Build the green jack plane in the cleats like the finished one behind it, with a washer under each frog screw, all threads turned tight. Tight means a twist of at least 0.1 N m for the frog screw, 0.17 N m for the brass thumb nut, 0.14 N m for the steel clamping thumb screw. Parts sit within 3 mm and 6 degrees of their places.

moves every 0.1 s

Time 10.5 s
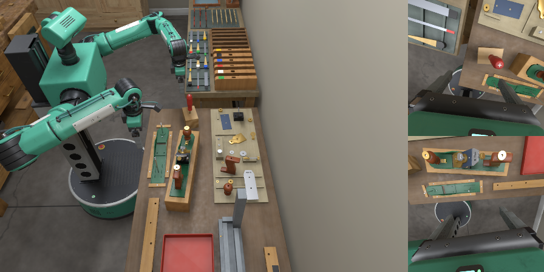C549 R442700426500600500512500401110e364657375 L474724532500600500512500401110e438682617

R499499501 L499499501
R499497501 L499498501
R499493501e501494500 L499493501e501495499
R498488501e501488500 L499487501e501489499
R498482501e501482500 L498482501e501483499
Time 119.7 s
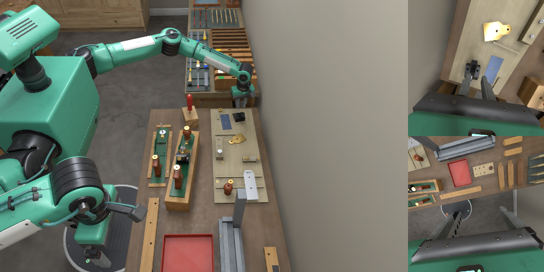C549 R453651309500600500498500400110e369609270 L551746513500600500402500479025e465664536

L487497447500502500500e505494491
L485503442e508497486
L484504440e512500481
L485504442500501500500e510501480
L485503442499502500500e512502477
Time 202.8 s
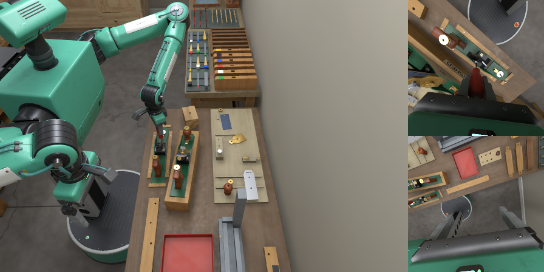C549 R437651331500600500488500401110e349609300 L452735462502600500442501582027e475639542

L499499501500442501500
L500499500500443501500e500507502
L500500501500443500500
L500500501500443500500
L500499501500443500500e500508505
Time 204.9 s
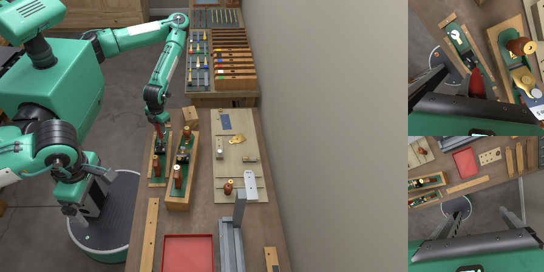C549 R437651331500600500488500401110e349609300 L453735463499600498577500437027e474654550

L499503502
L500504501500503500500
L499503500500523499500
L499502500500545499500e502494493
L500502500500556500500
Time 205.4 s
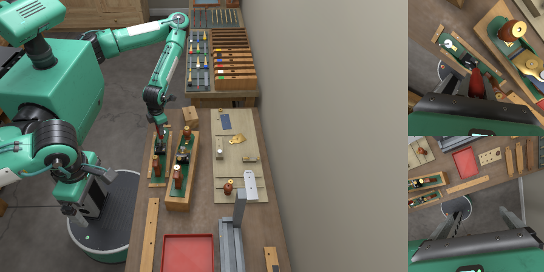C549 R436651331500600500488500401110e349609300 L453736463499600499543500410027e474653549

L500502501500558500500e502490494
L499502501499558499500
L499502501499558499500e502489494
L499502500500558500500
L499502500500557500500
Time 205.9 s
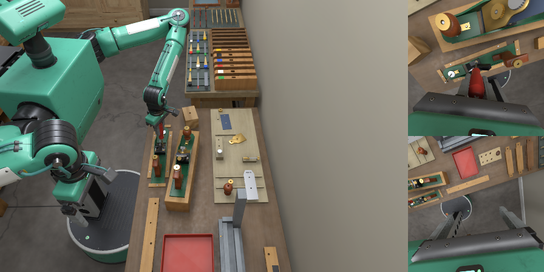C549 R436651331500600500488500401110e349608300 L453736462499600501441500419027e475647546

L499503500500558499500e502492492
L499503501500558499500
L499503501499558499500
L499503501499558500500e501490494
L499503501500559499500
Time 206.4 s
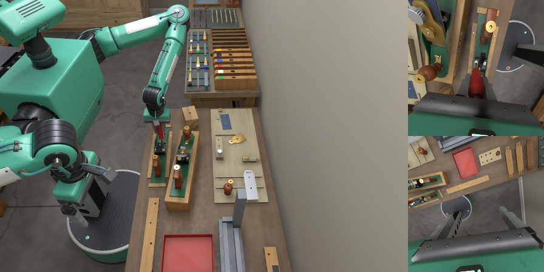C549 R437651331500600500488500401110e349609300 L453736462500600501401500513027e476642543

L498503500500558499500
L498503501500558499500
L499503501499558500500e500490495
L499503502499558500500
L498503501499555499500
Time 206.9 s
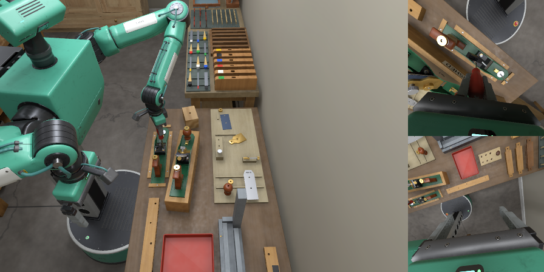C549 R436651331500600500488500401110e349609300 L452736462501600500463500593027e476636539

L498503501499543499500
L499503501500529500500
L500503501500521500500
L499503501499519500500e500497498
L499503501499519500500
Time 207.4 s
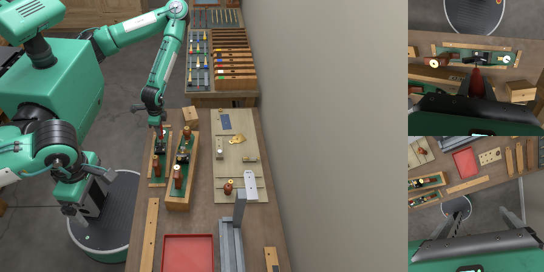C549 R437651331500600500488500401110e349609300 L452736463502600500512500599027e475634538

L499503501499522500500
L499503501499535500500
L499503501499550500500
L499503501499557500500e499492494
L499503501499558500500
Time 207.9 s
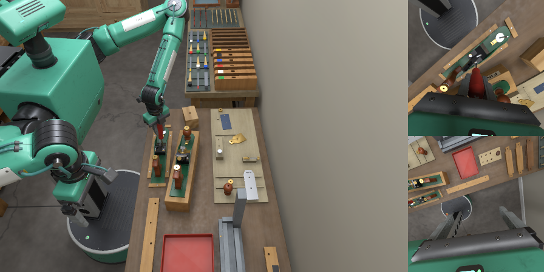C549 R437651331500600500488500401110e349609300 L452736463501600499580500560027e475630537

L499503501499558500500
L499503501499554500500
L499503501499534500500
L499503501499513500500
hold
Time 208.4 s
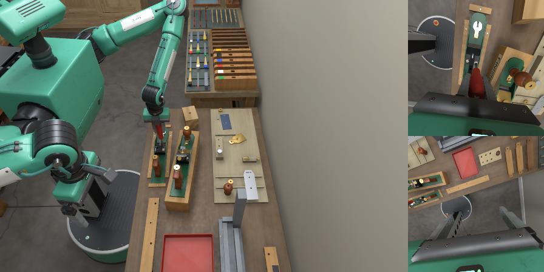C549 R437651331500600500488500401110e349609300 L452736463501600498600499502027e474627535

hold
L499500501
L499497501500496500500e499496499
L499495501500476500500e499498501
L498495500500455500500e500502503
L498497500500445500500e501506504
